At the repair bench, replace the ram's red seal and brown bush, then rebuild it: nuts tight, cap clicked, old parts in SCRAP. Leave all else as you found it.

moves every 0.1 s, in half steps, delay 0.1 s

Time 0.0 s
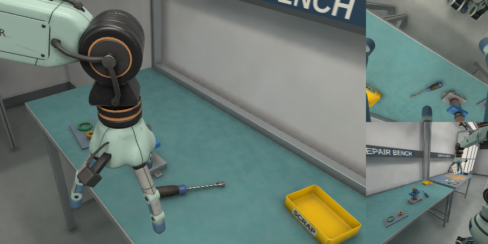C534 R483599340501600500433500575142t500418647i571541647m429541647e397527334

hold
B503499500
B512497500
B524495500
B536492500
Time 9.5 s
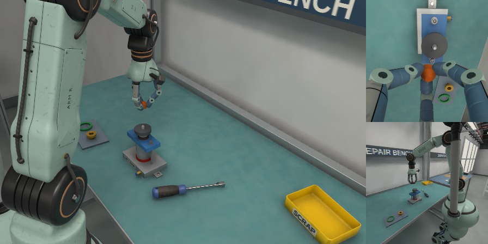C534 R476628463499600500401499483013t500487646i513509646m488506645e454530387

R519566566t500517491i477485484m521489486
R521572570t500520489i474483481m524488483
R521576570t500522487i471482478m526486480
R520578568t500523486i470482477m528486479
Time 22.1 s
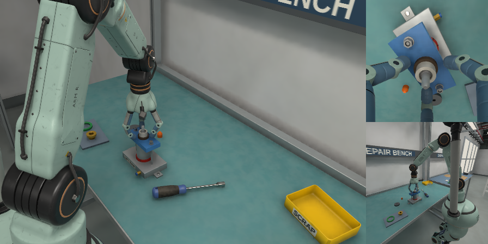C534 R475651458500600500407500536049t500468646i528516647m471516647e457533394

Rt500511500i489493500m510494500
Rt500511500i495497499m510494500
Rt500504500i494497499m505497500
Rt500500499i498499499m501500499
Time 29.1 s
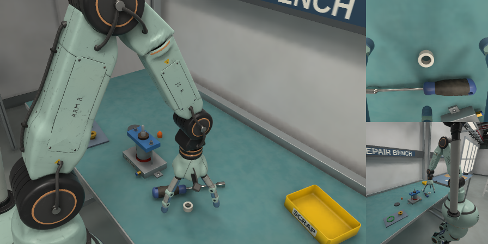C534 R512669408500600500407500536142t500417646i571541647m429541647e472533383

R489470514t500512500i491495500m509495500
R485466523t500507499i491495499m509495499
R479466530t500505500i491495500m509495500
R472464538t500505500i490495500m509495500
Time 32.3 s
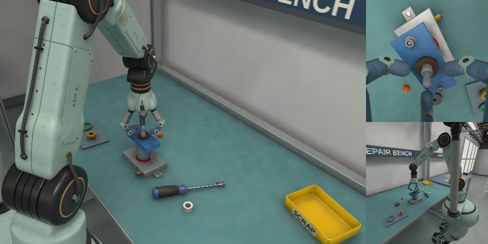C534 R475651458500600500407500536046t500469632i526515633m473515633e457532394

R500500500
R497504499
R497514499
R499522498
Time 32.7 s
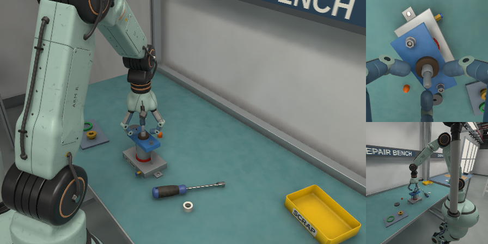C534 R475651458500600500407500536046t500469632i526515633m473515633e457532394

R500524500
R500522500
R500518500
R500512500
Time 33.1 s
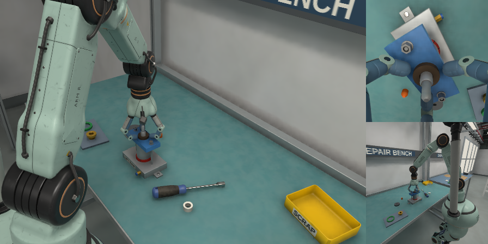C534 R475655458500600500407500536046t500469632i527515633m473515633e458534397

hold
hold
Rt500511501m509495501
hold
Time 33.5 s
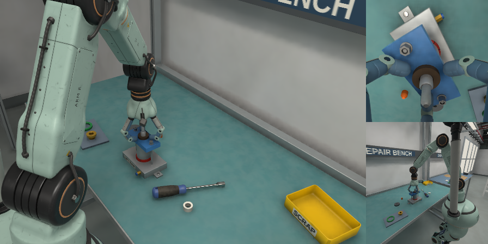C534 R475657458500600501407500536046t500469632i527515633m474515632e458534397

Rt500505501m505497501
Rt500498500i499499499m499500500
Rt500499499i495497498m502498499
Rt500502498i492496497m505497497
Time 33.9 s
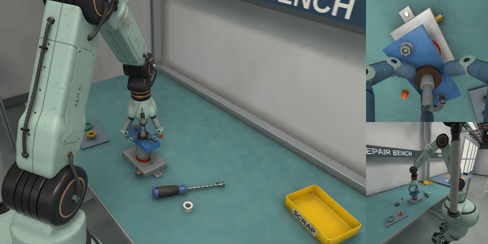C534 R475657458501600501407500536038t500476632i527515633m479512632e458534397

Rt500504498i491495496m507497497
hold
R500498500
R500488500
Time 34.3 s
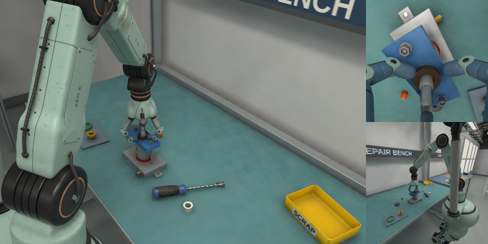C534 R475657458500600500407500536036t500476631i527515632m480511631e458534397

R500478500t500503499i493496497m505498498
R500472500t500502499i497499499m503498499
R499462498m501499500
R500446500t500501500i500500501m502499500
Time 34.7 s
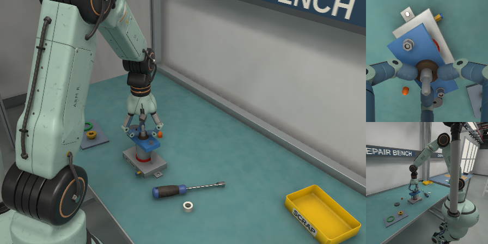C534 R475653458500600500407500536027t500478631i520511630m483510630e457533395

R502438499t500502500i499499500m503498499
R505438497t500502502i498499502m499500502
R521450492500502500500t500501502i498499502
R527472491500504500500i498499502
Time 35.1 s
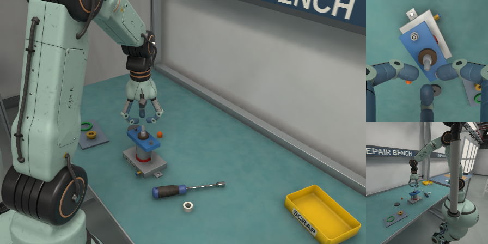C534 R476639457500600501407500536025t500480632i519511631m484509631e455530388

Rt500501499i499499499m502499499
Rt500501500i499499500m500501500
Rt500500501
R495502503t500488501i509505501m489506501
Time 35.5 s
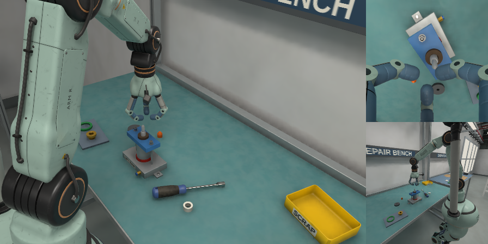C534 R479637457500600501407500538023t500481632i518510632m484510632e455529386

R481508507500498500500
R476518510500496500500
R483532506
R495540503
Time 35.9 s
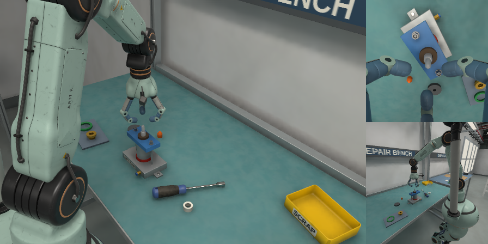C534 R476639458501600500407500536044t500469633i525514633m474515633e455530387

R500542500
R500538500
R500530500
R500522500
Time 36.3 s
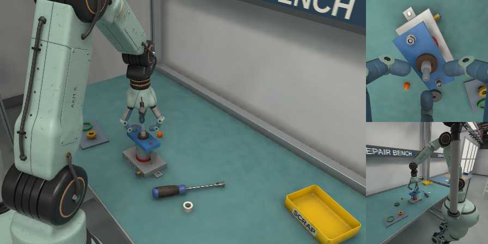C534 R475648458500600500407500536046t500469633i527515633m473515633e456532392

hold
hold
hold
R500512500
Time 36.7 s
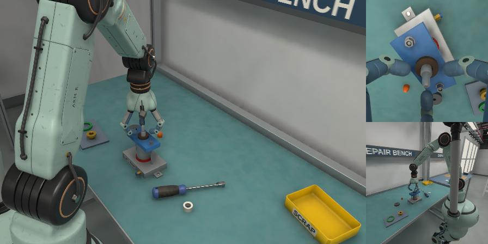C534 R475650458500600501407500536046t500469633i527515633m473515633e457532393

R500524500
R500526500
R500524500
R500518500
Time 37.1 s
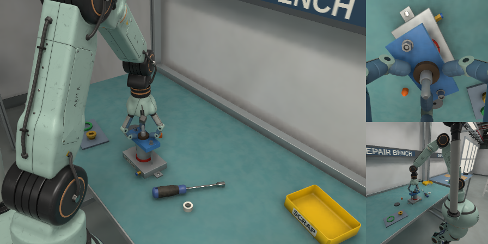C534 R475655458500600500407500536046t500469633i527515633m473515633e457533396

R500514500
hold
hold
Rt500505500i495498501m505498501
Rt500511500i491495501m509495501
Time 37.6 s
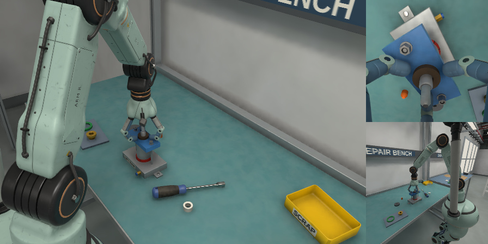C534 R475657458500600501407500536046t500469633i527515632m473515632e458534397

Rt500507500
Rt500504500i496498500m504498500
Rt500499499i499499499m501499499
Rt500502498i495497497m505497497
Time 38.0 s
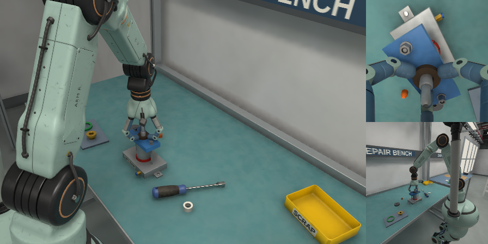C534 R475657458500600501407500536032t500476633i520512633m479512633e458534397

Rt500505497i492495495m508495495
Rt500506497
hold
R500500500
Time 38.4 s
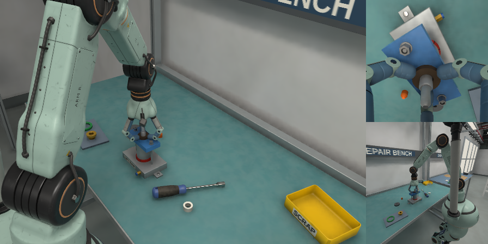C534 R475657458501600501407500536031t500476631i520511631m480511631e458534397

R500494500
R500488500
R500484500
R500484500
R500484500
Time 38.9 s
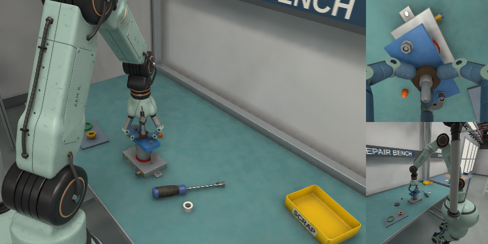C534 R475655458500600501407500536031t500476632i520511631m480511631e457534396

hold
R500496500
hold
hold
R499490498
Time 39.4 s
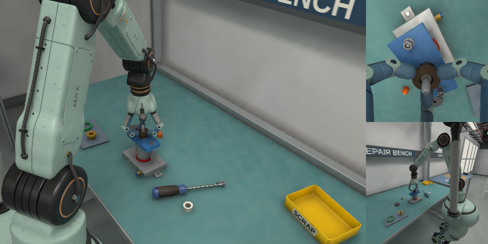C534 R475653458500600501407500536031t500476632i520511631m480511631e457533395

R499478498
R500472500
R500468500
R500454500
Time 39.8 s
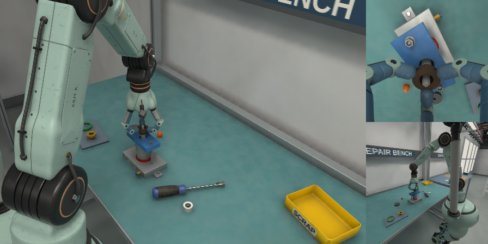C534 R475649458501600501407500536031t500476632i520511631m480511631e456532392

R504440498
R515444495
R530458488498504501500
R555480480498508501500
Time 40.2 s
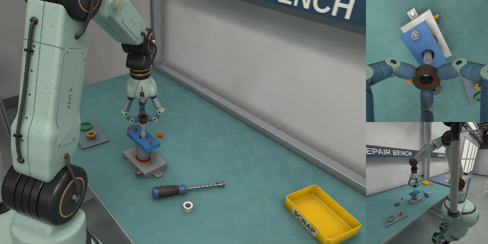C534 R476638457501600501407500536031t500476632i520511631m480511631e454529386

R577498471500508500500
R590512465500512500500
R597518461500514500500
R600520459499516498500
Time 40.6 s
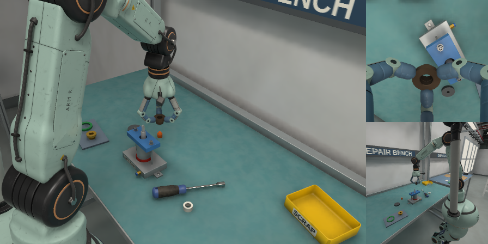C534 R491636451500600501410499543031t500476632i520511631m480511631e457530385

R602522458499518498500
R600522459499520498500
R600522459499520498500
R600520459499520498500
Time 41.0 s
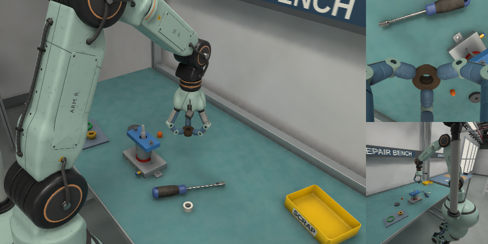C534 R511640444499600501415499552031t500476632i520511631m480511631e465532387

R600520459499522498500
R600522459499522498500
R602522458499522498500
R602522458499522498500
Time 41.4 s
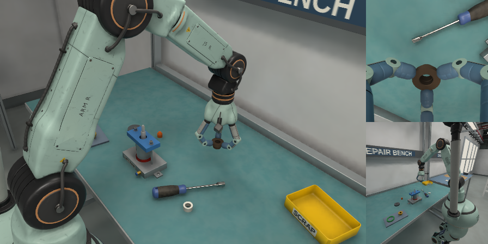C534 R535645434499600500425499567031t500476632i520511631m480511631e476537389

R603520460499522498500
R599520462499522498500m506495497
R601522461501522497500
R602522458501520497500
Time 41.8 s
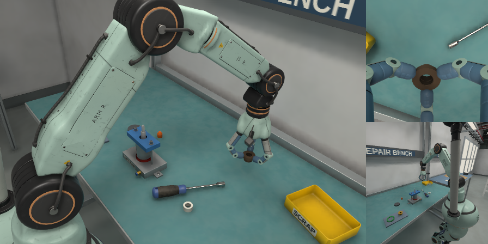C534 R557650425499600500437499578031t500476632i520511631m480511631e490545390

R600522459499518498500
R595520462499516498500
R590520465499514498500
R581518469499512498500
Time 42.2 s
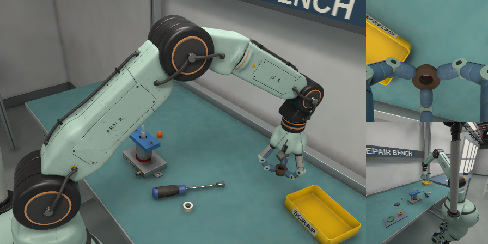C534 R579654416499600500448499586031t500476632i520511631m480511632e504557389

R573520473501510497500
R560522477501506497500
R547528481499504498500
R530532488500504500500
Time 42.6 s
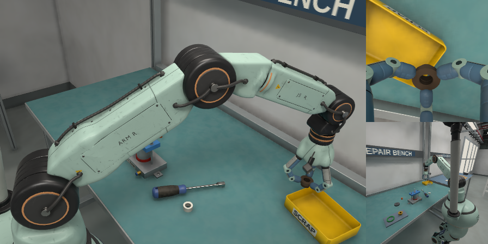C534 R595659410500600500455499589031t500476632i520511631m480511632e515570387

R517530494i493495497m507495496
R508518498
hold
R500500500
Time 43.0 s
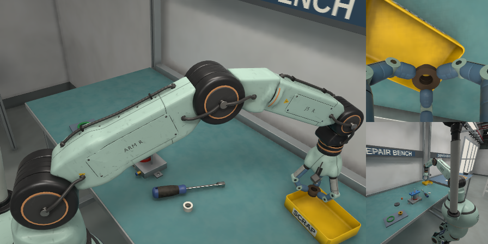C534 R599664408499600500456499590031t500476632i520511632m480510632e519577386

R500500500499500498500
hold
hold
R508518503
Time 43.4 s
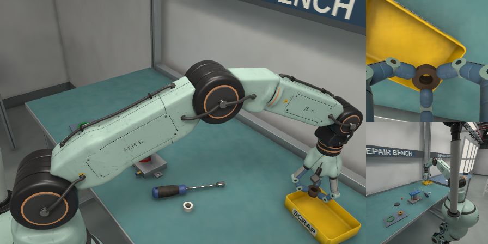C534 R599664408500600500456500590031t500476632i520511632m480510632e519576386

R514536506
R512546505
R504544503
R500542500
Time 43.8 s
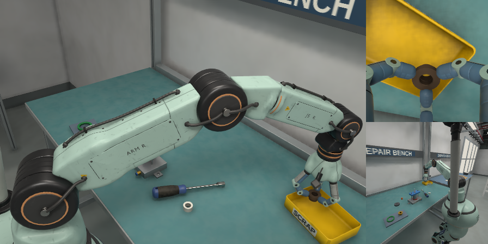C534 R601671409500600500456500590031t500476632i520511632m480510632e522582387

R500538500
R500528500
R500522500i493494495m507496496
R500512500
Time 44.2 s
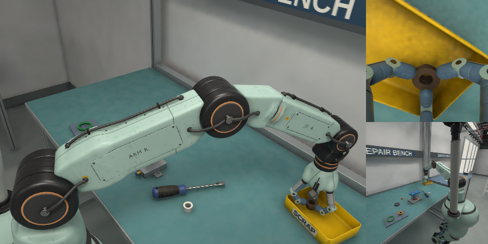C534 R602679409500600500456500590031t500476632i520511632m480510632e523586387

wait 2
Rt500503499i496498498m503498498
Rt500501500i499500500m500500501
Rt500498500i502501500m498501500
Rt500496500i503502500m496502500
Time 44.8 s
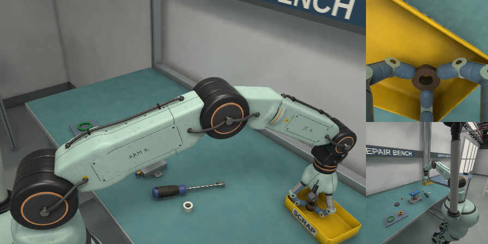C534 R602680409501600500456500590031t500475632i520511631m480511631e523586387

Rt500494500i506504500m494503500
Ri506504501m493504501
Rt500498501i504503501m494504501
Rm494504501
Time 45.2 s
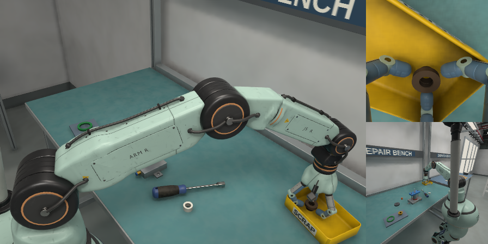C534 R602680409500600500456500590042t500469632i524514632m476514631e523586387

Ri504502501
Rm495502501
Rm495501502
Ri505501502
R500494500i506501502m495501502
R500480500
R500466500i506501501m496500501
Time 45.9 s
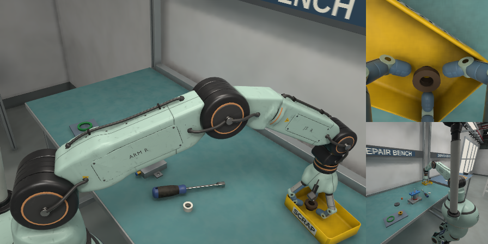C534 R602679409500600500456500590048t500469633i527516633m472517633e523586387

R500456500i501500500m500499500
R500454500i498499499m503498499
R500458500i497499499
R500472500m503499499
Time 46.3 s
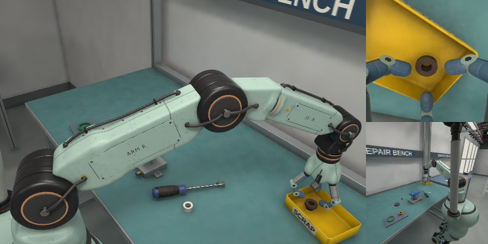C534 R601670409500600500456500590049t500469633i529516633m471516633e521582387

R500486500
Ri499500500
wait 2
Rt500498502i501501502m498501502
Rt500488510i511506510m489506510
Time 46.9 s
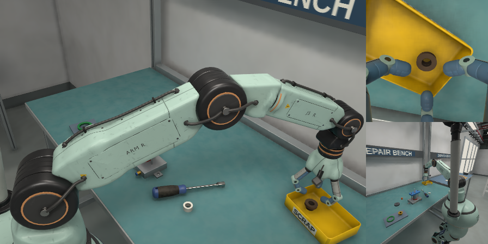C534 R601667409500600500456500590046t500469633i527516633m473515633e521580387

Rt500469515i527516515m473516515
Rt500459511i535520511m465521511
Rt500463503i531518504m469518504
Ri519511499m481511499
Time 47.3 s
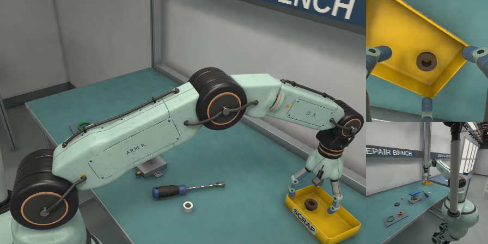C534 R601667409500600500456500590118t500433648i557533648m442533648e521580387

hold
hold
hold
R478500504t500513501i490494500m510494500
